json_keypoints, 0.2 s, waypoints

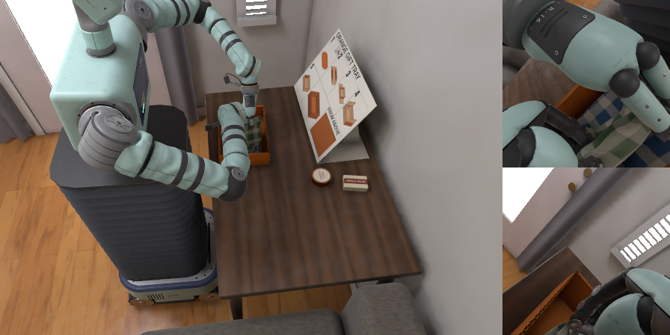R 301 160 87, -1 16 -99, -4 99 16, 0, tips 15 36 103, 18 46 105, 3 48 104. L 375 160 88, -1 16 -99, -4 99 16, 0, tips 13 -35 103, 18 -47 105, 3 -46 104. Base. Camera 316 -791 1063, 4 61 -79, 100 -8 -1
{"right": {"points": [301.4, 141.0, 205.7, 301.1, 150.1, 85.6, 300.3, 169.8, 88.8], "thumb": [14.5, 35.7, 102.7], "index": [18.4, 46.2, 104.6], "middle": [3.2, 47.5, 104.1]}, "left": {"points": [375.7, 141.1, 206.7, 374.5, 169.7, 89.7, 375.3, 149.9, 86.6], "thumb": [12.7, -34.9, 102.9], "index": [17.8, -46.7, 104.5], "middle": [3.3, -46.2, 104.0]}, "base": [0.0, 0.0, 0.000]}

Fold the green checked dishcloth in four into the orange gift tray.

{"right": {"points": [301.2, 145.9, 199.9, 301.0, 157.2, 80.0, 300.1, 176.9, 83.5], "thumb": [16.6, 60.5, 88.6], "index": [15.9, 28.1, 95.5], "middle": [4.1, 39.3, 99.9]}, "left": {"points": [375.4, 146.0, 200.8, 374.3, 176.7, 84.3, 375.1, 157.0, 80.9], "thumb": [17.1, -61.8, 87.9], "index": [16.9, -29.5, 95.6], "middle": [3.7, -38.6, 100.2]}}
